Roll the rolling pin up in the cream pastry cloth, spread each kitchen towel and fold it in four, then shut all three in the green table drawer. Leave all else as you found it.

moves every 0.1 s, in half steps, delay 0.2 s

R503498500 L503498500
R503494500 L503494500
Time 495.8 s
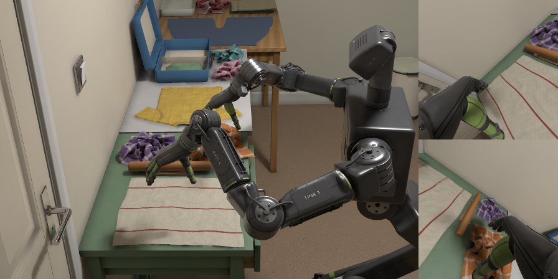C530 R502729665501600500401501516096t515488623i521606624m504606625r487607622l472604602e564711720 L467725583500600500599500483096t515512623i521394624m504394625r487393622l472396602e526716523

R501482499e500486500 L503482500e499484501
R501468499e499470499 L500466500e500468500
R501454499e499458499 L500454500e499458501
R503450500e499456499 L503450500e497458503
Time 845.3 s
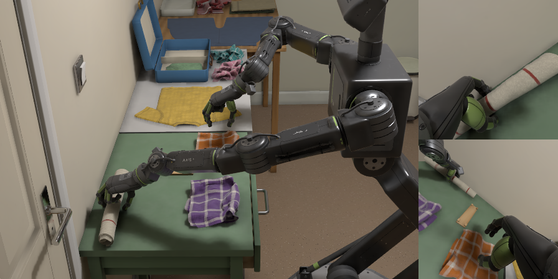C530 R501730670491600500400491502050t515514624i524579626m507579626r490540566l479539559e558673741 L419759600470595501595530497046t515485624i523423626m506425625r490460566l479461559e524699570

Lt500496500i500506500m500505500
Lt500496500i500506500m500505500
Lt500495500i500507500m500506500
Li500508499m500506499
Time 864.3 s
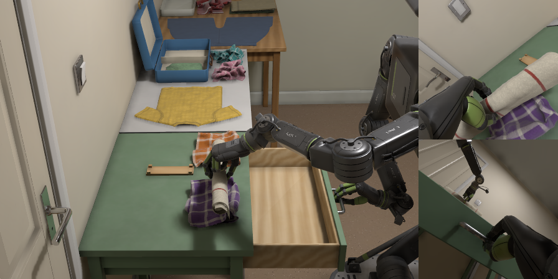C530 R600786636406535502465406501000t515542623i519551624m505548622r490543556l478542551e641753698 L499734600474597500596526497032t515481625i524433626m506434626r490457556l478458551e581685537

R513496501
hold
hold
Rt503522490i501487494m500493496
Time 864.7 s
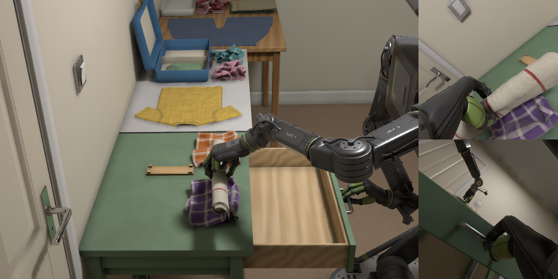C530 R605786636406534502466406501000t515542623i519551624m505548622r490543556l478542551e644753698 L499734601474597500596526497032t515481625i524433626m506434626r490457556l478458551e581685537

Rt501508497i501496498m500498498
Rt500499500i499501500m500501500e509500503
Rt499497500i498503500m500503500
Rt499496500i499505500m500505500
Rt500482500i500514500m500521501r500500503l500499501
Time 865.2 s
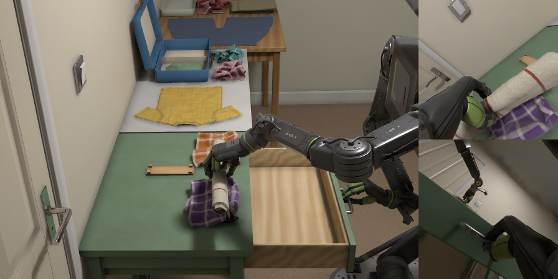C530 R605786636406534502466406501000t516541623i520552625m506549622r490543556l478542551e644753698 L499734601474597500596526497032t515481625i524433626m506434626r490457556l478458551e581685537

Rt500472500i501518501m500531501r500499504l501498505
Rt500480501i501520501m500524502r500498507l500499504
Rt500491501i504513501m500510502r500499504l500499502
Ri504507500r499501503l500500502
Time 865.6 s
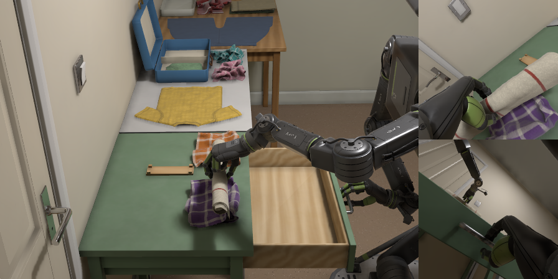C530 R605785636406534502466406501030t515523624i519566625m506570624r490542558l478540553e645753698 L499734600474597500596526497032t515481625i524433626m506434626r490457556l478458551e581685537

Rm500499500r500500502
Rr500500502
Rl500500502e511502503
Rr500499501
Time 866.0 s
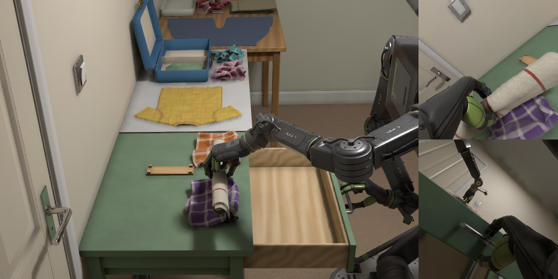C530 R605786636406535502465406501051t515514624i523579626m506580625r490542564l478540557e645753698 L499734600474597500596526497032t515481625i524433626m506434626r490457556l478458551e581685537

R504498501r500499501e517500502
R508498500r500499501l501500501e521500501
R514498500e521502501
R521494501501498501500e526500505
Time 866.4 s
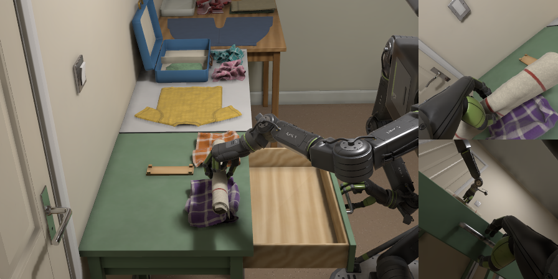C530 R605785636406535502465406501050t515514625i523579625m506579625r490541565l478540558e647753699 L499734601474597500596526497032t515481625i524433626m506434626r490457556l478458551e581685537

R528488502501496501500l500499501e530498515
R523472502500488503500e525494535
R513456504499478504500e510488556
R502444507500472503500
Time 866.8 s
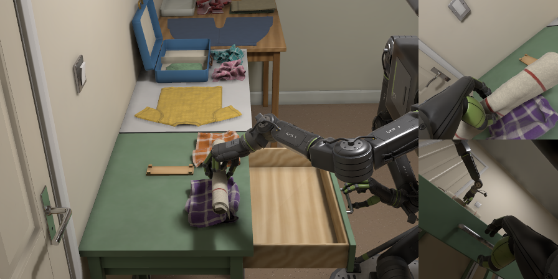C530 R609784635406534501466406500050t515514625i523579625m506580625r490540566l479539559e653753700 L499734600474597500596526497032t515481625i524433626m506434626r490457556l478458551e581685537

R490438507500470500500
R475438509503472494500
R461442512505476486500
R448446517507478479500
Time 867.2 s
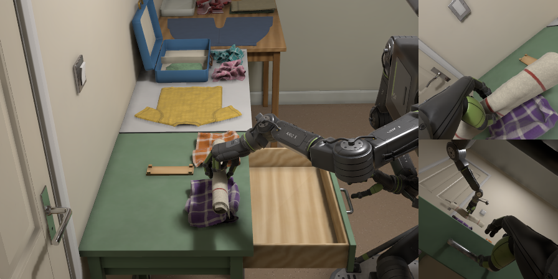C530 R610773636407534483467406494050t515514625i523579625m506580625r490540566l479539560e651749715 L499734601474597500596526497032t515481625i524433626m506434626r490457556l478458551e581685537

R441446518508480474500
R438446518509480473500
R438448518509482473500
R438450530508488474500e458438556
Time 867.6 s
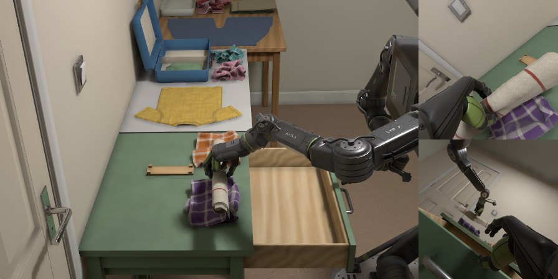C530 R599762639418549470455413482050t515514625i523579625m506580625r490540566l479539560e642740731 L499734601474597500596526497032t515481625i524433626m506434626r490457556l478458551e581685537

R440456542508496474500
R442466558506506473500
R441472571506514473500
R440474578505520474500
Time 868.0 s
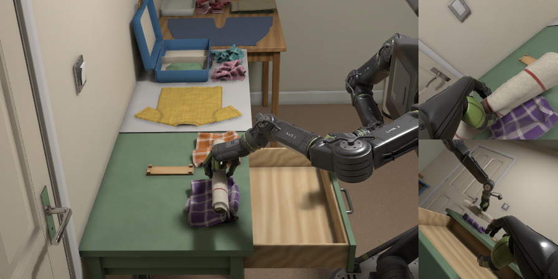C530 R586753645433566467440425471050t515514625i523579625m506580625r490540566l479539560e634726744 L499734601474597500596526497032t515481625i524433626m506434626r490457556l478458551e581685537

R440476578505522474500e483434539
R438478579506520473500
R438476579506520473500
R440476581506522473500
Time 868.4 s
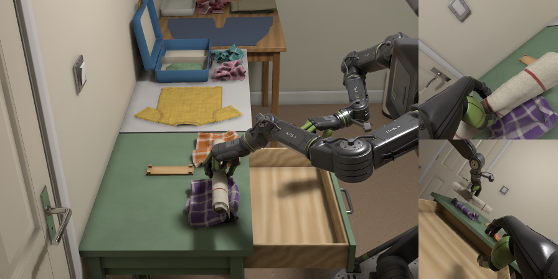C530 R573748662444580478423440477050t515514625i523579625m506580625r490540566l479539560e631712753 L499734601474597500596526497032t515481625i524433626m506434626r490457556l478458551e581685537

R440478581506522473500
R440478581505520472500
R441478579505520472500
R444478574506520473500
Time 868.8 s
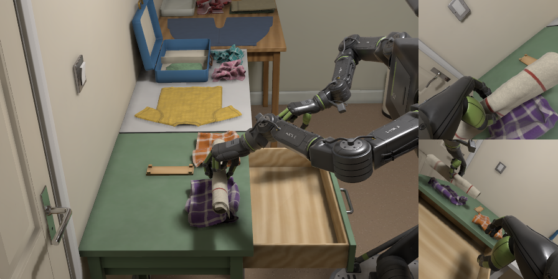C530 R559744680459591490410458488050t515514625i523579625m506580625r490540566l479539560e629698759 L499734601474597500596526497032t515481625i524433626m506434626r490457556l478458551e581685537

R449480568506518476500e480470500
R463484550504512482500
R477488530503508489500
R490494513
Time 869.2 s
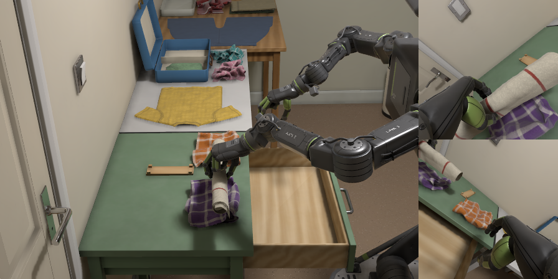C530 R547740697477597499403477499050t515514625i523579625m506580625r490540566l479539560e627690760 L499734601474597500596526497032t515481625i524433626m506434626r490457556l478458551e581685537

hold
hold
hold
hold
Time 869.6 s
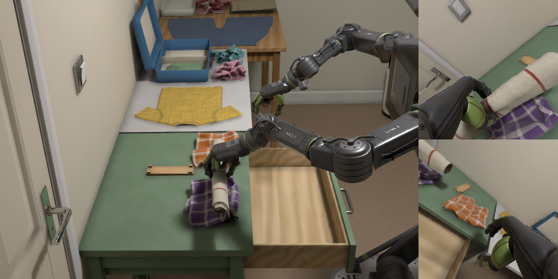C530 R543739701482598501402482503050t515514625i523579625m506580625r490540566l479539560e626688760 L499734601474597500596526497032t515481625i524433626m506434626r490457556l478458551e581685537

hold
R503498497
hold
R503498497
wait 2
L516498507
L534500516
L559502528500500503500
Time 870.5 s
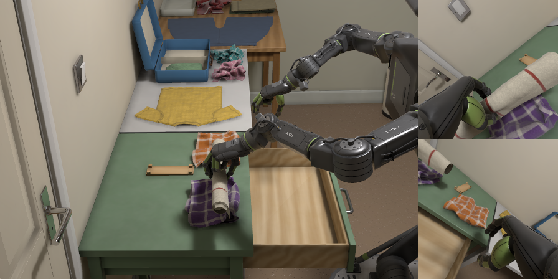C530 R544739701482598501402482503050t515514625i523579625m506580625r490540566l479539560e625688760 L499734601474597500596526497032t515481625i524433626m506434626r490457556l478458551e581685537

L579504539
L590506547e500512503
L593508550501500501500e496512510
L593514550500500503500e492518520
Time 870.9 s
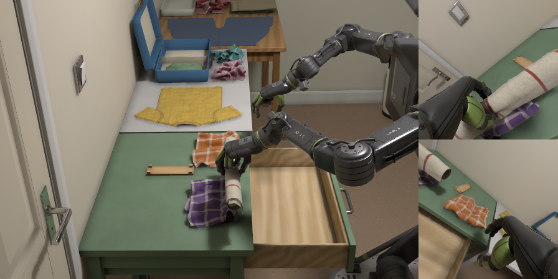C530 R544739701482598501402482503050t515514625i523579625m506580625r490540566l479539560e625688760 L510735607472596500596528497032t515481625i524433626m506434626r490457556l478458551e582687536

L592522549e491528527
L583538549500500503500e490538537
L575552546e493546543
L565564542e497552544
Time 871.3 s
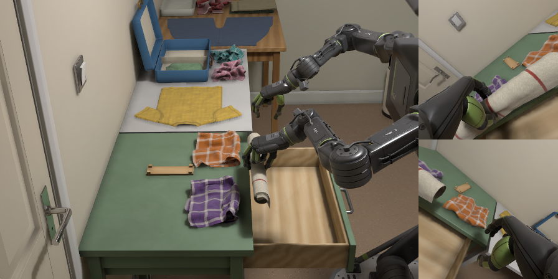C530 R544739701482598501402482503050t515514625i523579625m506580625r490540566l479539560e625688760 L530738618471596501596529497032t515481625i524433626m506434626r490457556l478458551e580692540

L555572538e500552544
L539580529500500500500e505552538
L525580523e511548532
L519578518e513544529
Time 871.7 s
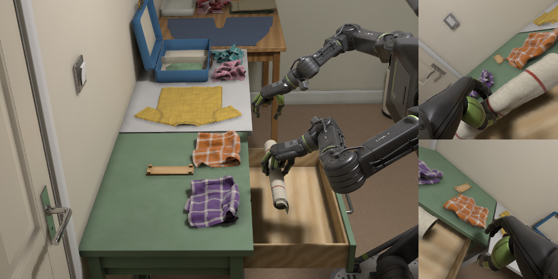C530 R544739701482598501402482503050t515514625i523579625m506580625r490540566l479539560e625689760 L544752628470595501595530498033t515481625i524433626m506434626r490457556l478458551e579703550

L520574514500500497500e513540524
L524562509500500492500e512532517
L531548505501500487500e510522510
L535538501501502484500
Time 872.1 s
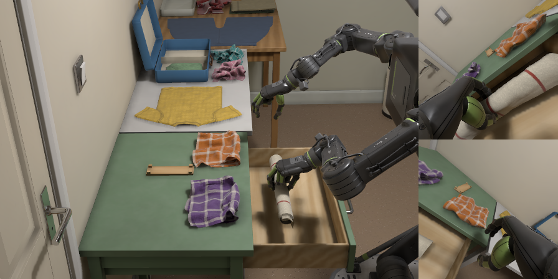C530 R544739701482598501402482503050t515514625i523579625m506580625r490540566l479539560e625689760 L549770632470595501595530498033t515481625i524433626m506434626r490457556l478458551e582713556

L538532498500500480500
L542524496499500477500
L547518497499500475500
L547514497499500475500
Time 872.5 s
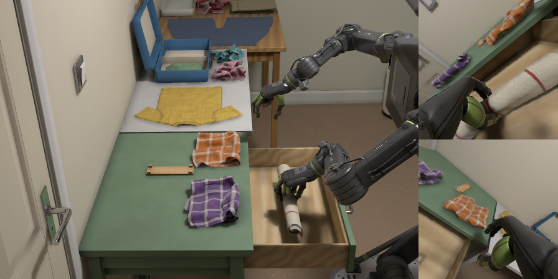C530 R544739701482598501402482503050t515514625i523579625m506580625r490540566l479539560e625688760 L557780633482598501598518498033t515481625i524433626m506433626r490457556l478458551e584717557

L547514497499500472500e501502499
L544512498501500473500
L538510498499500477500
L535512498498500479500
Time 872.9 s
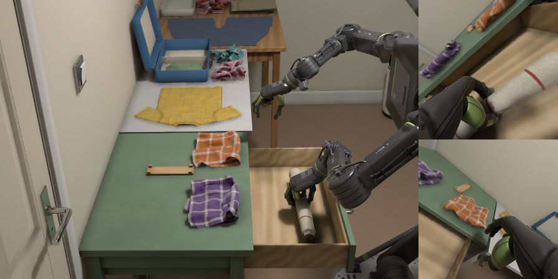C530 R544739701482598501402482503050t515514625i523579625m506580625r490540566l479539560e625689760 L567784633502600500600498497033t515481625i524433626m506433626r490457556l478458551e586719556

L530512498500500483500
L521508498501500487500
L513504498500500492500
L507502498
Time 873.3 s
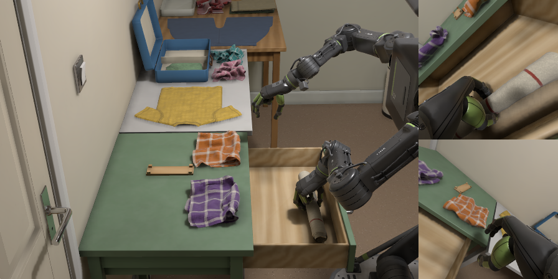C530 R544739701482598501402482503050t515514625i523579625m506580625r490540566l479539560e625689760 L575787632517599500598483497033t515481625i524433626m506433626r490457556l478458551e587720556

hold
hold
Rt500504500i500496500m500496500 Lm500511496
Rt500509499r500500499l500500499 Lt501483496i499506498m500505497r500500502l500500501
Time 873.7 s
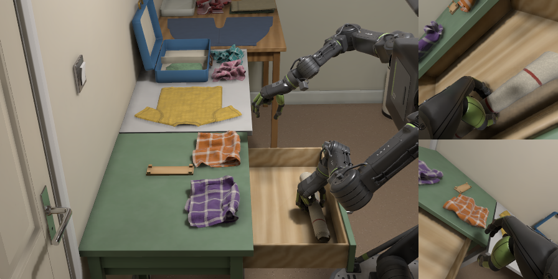C530 R544739701482598501402482503050t515514625i523579625m506580625r490540566l479539560e625689760 L577788632521598499598479498032t515480625i524433626m506433626r490457556l478458551e587721556

Rt500503500r500500501 Lt500497499i499494499m500493499r500501504l501502505
Rt500511498i500494499m500495499r500500499 Lt500507500i500487500m500486500r500501506
Rt500498500i500499500m500499500r500500501 Lt500510500i500487500m500486500r500501504l501502506
Ri500501500l501500501
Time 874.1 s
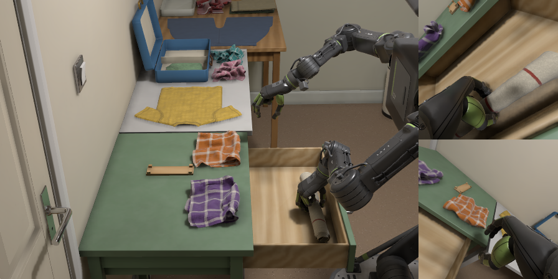C530 R544739701482598501402482503041t515520624i523576625m506576625r490540566l478539559e625689760 L577788632521598499598479497034t515479624i524431626m506431625r490458558l478459553e587721556

Lt500504500i500494500m500497500r500500502l500500502
Lt500501500i500495500r500500502l500500501
Rm500501500 Lr500500502l500500501
Lt500499500r500500502
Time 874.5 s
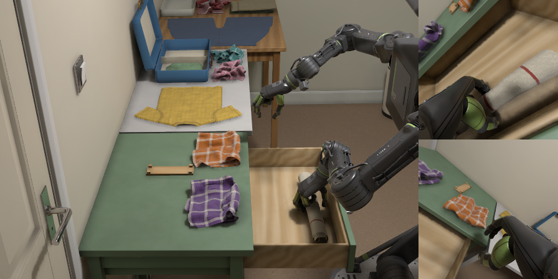C530 R544739701482598501402482503041t515519624i524575625m506575625r490540567l479539560e625689760 L577788632521598499598479497055t515489624i524420626m506418625r490459563l479461559e587721556

Li500496500
Lr500501501
L501498499
L500492497
R501496499 L499484499e492488500
L494468500i500501500
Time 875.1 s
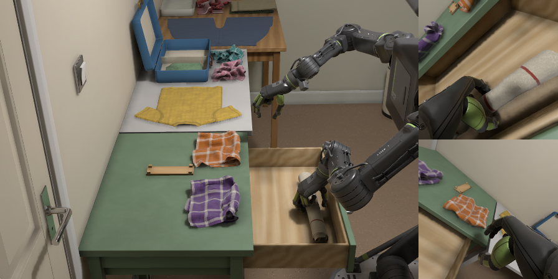C530 R544739701482598501402482503042t515518624i524575625m506575625r490540567l479539560e625689760 L577788632521598499598479497056t515488624i524417625m506418625r490460566l478461560e587721556

L492454500i500503500
L487442499501500501500
L484434499502500504500
L477420498500500508500e477460498
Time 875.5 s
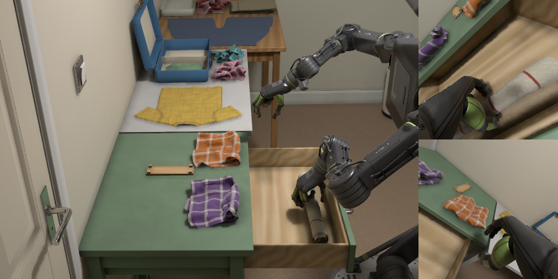C530 R544739701482598501402482503042t515518624i524575625m506575625r490540567l479539560e625688760 L576782632521598499598479497056t515488624i524417625m506418625r490460566l478461560e585717556

R503496497 L473410499499500510500e473452502
L469402501500500511500e475450501
R499498499 L465400502502500513500
R489500497499498499500 L458410507502502513500
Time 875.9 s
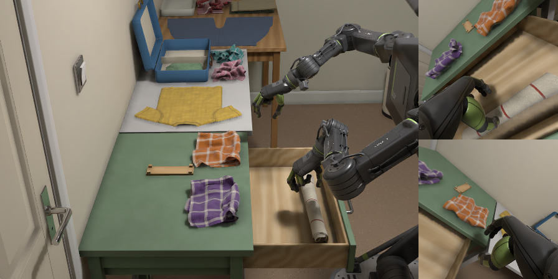C530 R544739701482598501402482503042t515518624i524575625m506575625r490540567l479539560e625688760 L570765632515599500599485497055t515488624i524418626m506418625r490460566l478461560e581709555

R474502498494494497500 L452426518502502513500
R452504501491490495500 L441450535506504511500
R432506502489486495500 L429472551507508510500e485480533
R419508501486482495500 L422488561509510508500e487486537
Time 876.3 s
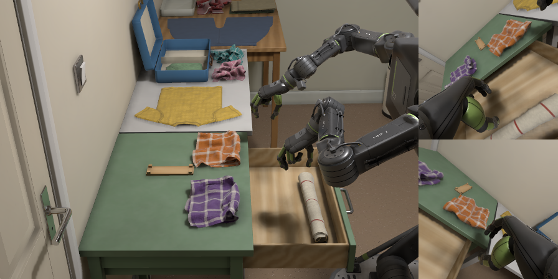C530 R541739701483599498401483501042t515518624i524575625m506575625r490540567l479539560e624689759 L561746635506600501600494496055t515488624i524418626m506418625r490460566l478461560e576700556

R415510502486482495500 L421494566510510510500e490492543
R425516500489486497500 L421496566510510510500e491496547
R441526499491490497500 L420496564510510510500e493498551
R462536500496494499500 L421496566512508508500e496500554
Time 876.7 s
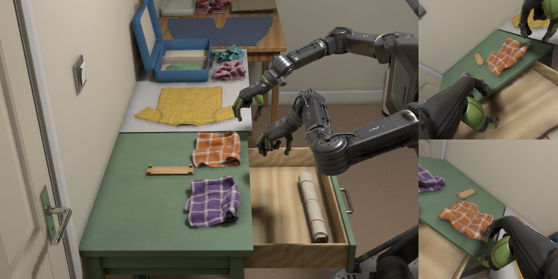C530 R524742701490599487401488490042t515518624i524575625m506575625r490540567l479539560e615690755 L544743648500600507599501490055t515488624i524418626m507418625r490460566l478461560e573697564

R475536501 L422498564512508508500e497498558
R486528500 L428508556510508510500
R491518497 L437518543509508508500
L453532527
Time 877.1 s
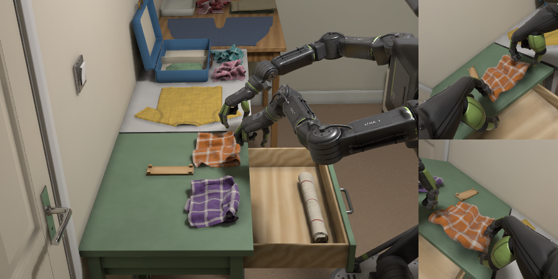C530 R514749701492598483402489486042t515518624i524575625m506575625r490540567l479539560e608693750 L526742663496599514598507483055t515488624i524418626m507418625r490460566l478461560e572696576

L466540512
L479536502
L489526497
L497512497
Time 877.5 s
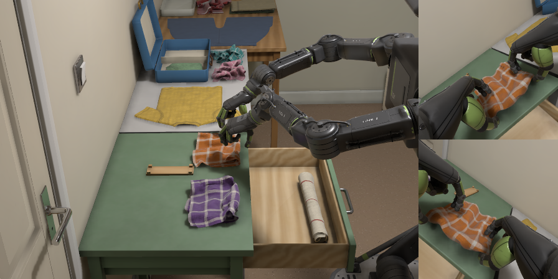C530 R512752701491598483402489486042t515518624i524575625m506575625r490540567l479539560e607695749 L515748670493598517597510480055t515488624i524418626m506418625r490460566l478461560e573698585

hold
hold
R501498499 Lt500495500i500505500m500505500
R494502497 L496500496
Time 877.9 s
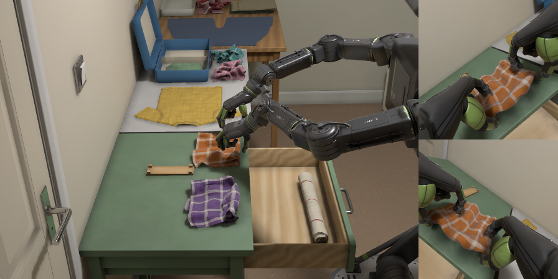C530 R512752701491598483402489486042t515518624i524575625m506575625r490540567l479539560e607695749 L513752670493598518597511480055t515488624i524418626m506418625r490460566l478461560e574700587

R489508495 L490504496i500505500m500505500
R491516495 L493512496501500501500i500501500m500501500
R500522497 L499518499t501491499i500504499m500504499r500500499l501500499
R503524497 L500524497t500497500i500502500m500502500r501500500l501500500
